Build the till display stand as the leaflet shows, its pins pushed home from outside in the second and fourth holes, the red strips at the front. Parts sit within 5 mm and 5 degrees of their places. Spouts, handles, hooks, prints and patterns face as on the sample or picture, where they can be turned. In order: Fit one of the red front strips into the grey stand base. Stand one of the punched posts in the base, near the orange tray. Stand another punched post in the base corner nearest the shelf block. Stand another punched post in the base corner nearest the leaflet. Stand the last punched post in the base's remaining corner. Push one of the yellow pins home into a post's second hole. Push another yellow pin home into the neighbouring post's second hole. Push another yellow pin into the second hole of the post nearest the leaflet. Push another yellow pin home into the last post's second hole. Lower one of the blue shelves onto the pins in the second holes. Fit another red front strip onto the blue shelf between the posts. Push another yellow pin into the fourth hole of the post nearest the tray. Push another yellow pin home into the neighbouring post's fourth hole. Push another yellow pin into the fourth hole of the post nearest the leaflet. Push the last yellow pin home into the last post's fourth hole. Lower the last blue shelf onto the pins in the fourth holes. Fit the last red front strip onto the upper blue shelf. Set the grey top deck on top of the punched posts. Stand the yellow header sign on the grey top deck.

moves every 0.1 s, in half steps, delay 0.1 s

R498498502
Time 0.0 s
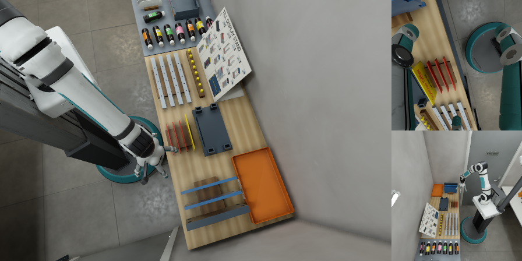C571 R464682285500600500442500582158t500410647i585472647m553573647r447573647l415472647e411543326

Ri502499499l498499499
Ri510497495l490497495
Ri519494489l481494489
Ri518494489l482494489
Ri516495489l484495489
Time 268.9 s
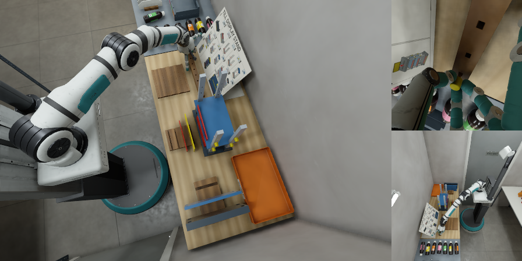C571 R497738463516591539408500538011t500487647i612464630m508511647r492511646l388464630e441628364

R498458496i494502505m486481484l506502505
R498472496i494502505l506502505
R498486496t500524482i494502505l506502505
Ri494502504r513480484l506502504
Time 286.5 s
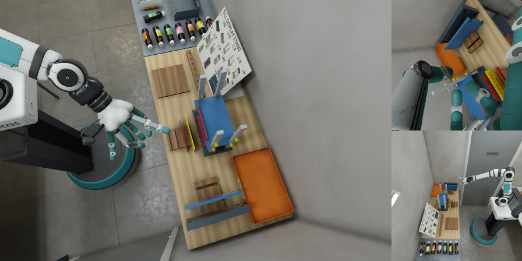C571 R465641286557571458505548588028t500478646i609465632m513518647r487518646l388464630e343545330

R522568422511498492500
R520578431512498493500
R518586436512496493500
R518588440515494494500
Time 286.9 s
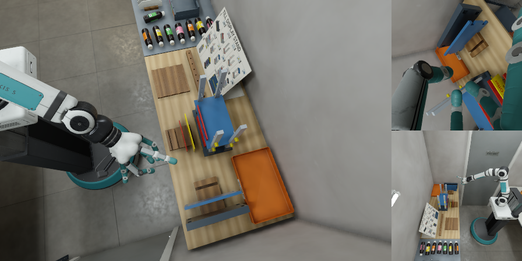C571 R470655272561571465506540591028t500478646i609465632m513518647r487518646l388464630e353549324

R517588443516494496500
R516588444516494496500
R516588444517494498500
R516588444517492498500
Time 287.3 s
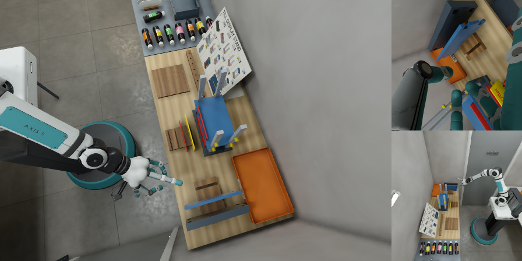C571 R474675260565572476502529596028t500478646i609465632m513518647r487518646l388464630e365559311

R516588446517492498500
R519588447517494498500
R520588448517494498500
R522588448516492496500
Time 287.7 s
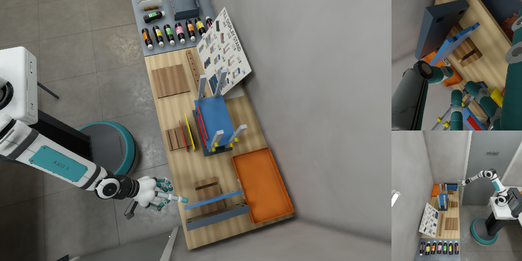C571 R479695248566574489498516599028t500478646i609465632m513518647r487518646l388464630e375575297

R526586447516492496500
R532582449515494494500
R536574456514494492500
R532554467511496494500
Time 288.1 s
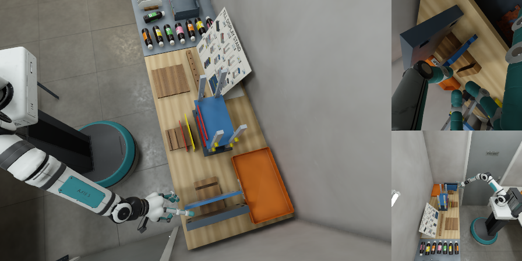C571 R485714237569573502492504600028t500478646i609465632m513518647r487518646l388464630e382597285

R525534480507498496500
R515512490
R503502496
R498496501499500498500
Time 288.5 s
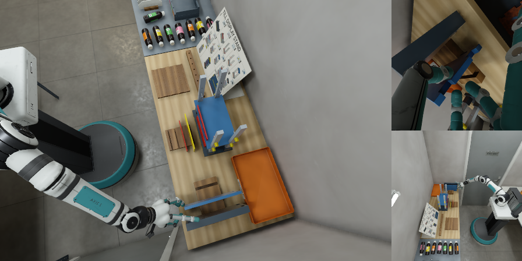C571 R490721233570571507490500600028t500478646i609465632m513518647r487518646l388464630e384613280

hold
hold
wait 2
R497496504
R498494505
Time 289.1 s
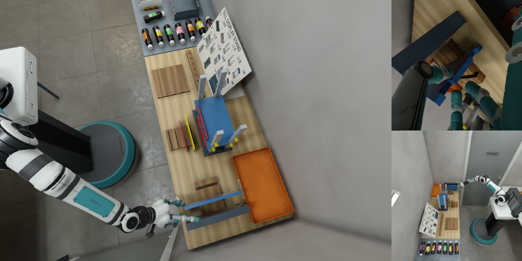C571 R490721233570571507490500600028t500478646i609465632m513518647r487518646l388464630e384613280

hold
hold
hold
R502504504
R509510504
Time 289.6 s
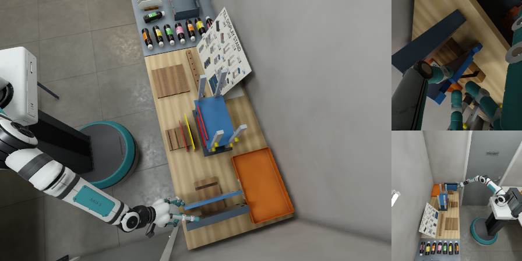C571 R490721234570571507490500600028t500478646i609465632m513518647r487518646l388464630e384613280

R518518508
R526524511
R529530512
R528530510t500501500m499499500r501499500l499500499
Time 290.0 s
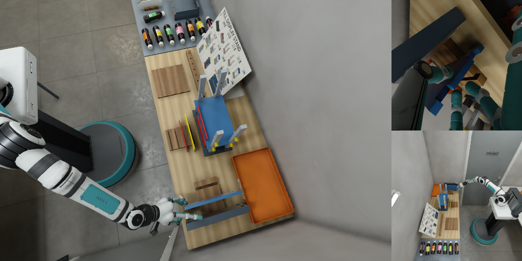C571 R494725235570571507490500600028t500478646i609465632m513518647r487518646l388464630e386619281

R520522508t500504500m497496500r503496500
R512512505t500504500
R505502504t500504500m497496500r503496500
Rt500504500m497496500r503496500
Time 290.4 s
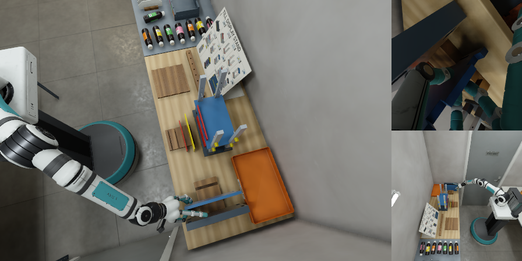C571 R499731236570571507490500600022t500481646i609465632m511515647r489516647l389464631e388628282

Rt500504500m497496500r503496500
Rt500504500m497495500r503496500
Rt500501500m496495500r503496500
R498496501t500499500m496495500r500500499
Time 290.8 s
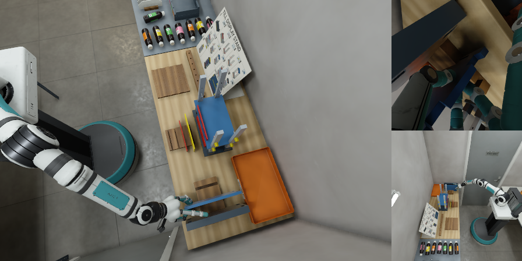C571 R500731237570571507490500600013t500485647i609465632m508511647r492512647l389464631e388628283

R498486501499498498500t500504498i503499497m498498498r502497498
R498470501499496498500t500508496i501500499m497496496r503495497l501500500
R500448500501492497500t500512494i498501502m496494495r505493496l504501503
R501436502502490495500t500510495i495502504m496494495l506502505
